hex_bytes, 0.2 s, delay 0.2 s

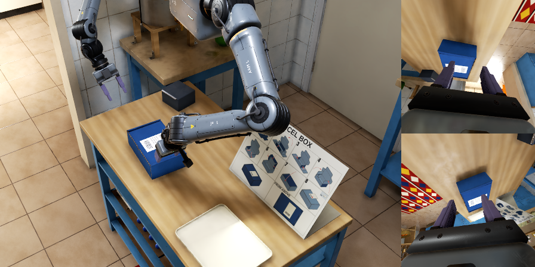R -353 1082 1511, 43 84 -33, 85 -25 47, 60. L -125 1094 1152, -24 87 44, -88 0 -48, 60. Base. Camera 1282, 0 65 76, 100 0 0

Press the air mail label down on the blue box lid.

8008008008008008005DF8008008008008008005C4800800800
